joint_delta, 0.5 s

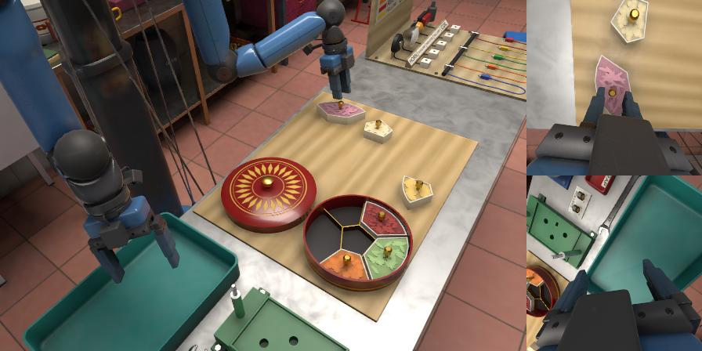R joints 8 1 129 0 -110 32, 463 -266 173, 34 -4 -94, -61 -77 -18, 94. L joints 52 0 116 12 -107 -48, 341 479 96, 24 -1 -97, 0 -100 1, 32. Torso joints 706. Camera 903 -362 747, -53 47 -70, 72 69 -8

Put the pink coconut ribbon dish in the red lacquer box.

L498496491494513498500
